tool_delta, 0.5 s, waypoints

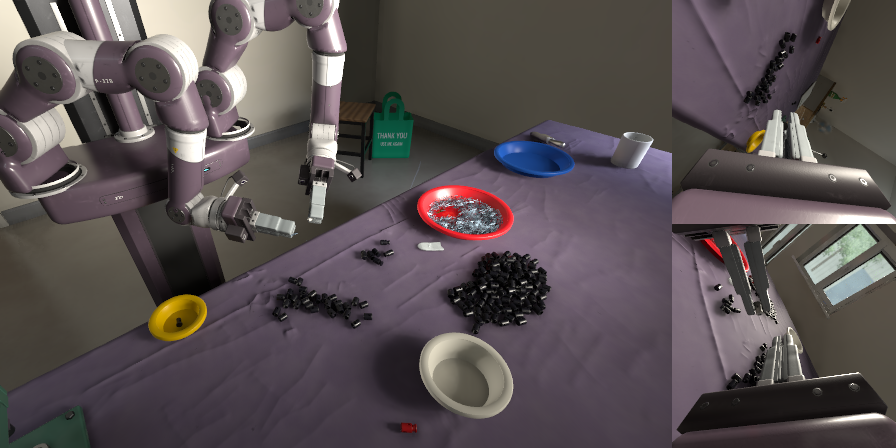R -104 431 551, 97 10 -23, 0 -91 -41, 3. L -50 437 604, -7 45 -89, 23 -86 -46, 11. Camera 1313, -1 61 80, 100 2 0

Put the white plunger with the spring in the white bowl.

R518500487508516477497 L492502502498499493490
